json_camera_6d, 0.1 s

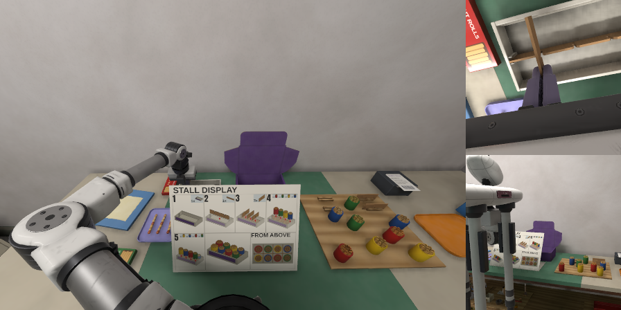R -220 151 746, 0 74 67, 100 -3 3, 2. Base. Camera 1483, 0 -81 -58
{"arm": {"position": [-0.220, 0.151, 0.746], "rotation": [-0.042, -0.673, 0.738, 0.999, -0.026, 0.032], "gripper": 0.002}, "base": [0.000, 0.000, 0.000]}

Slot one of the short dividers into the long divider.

{"arm": {"position": [-0.220, 0.155, 0.747], "rotation": [-0.042, -0.674, 0.738, 0.999, -0.026, 0.032], "gripper": 0.000}, "base": [0.000, 0.000, 0.000]}
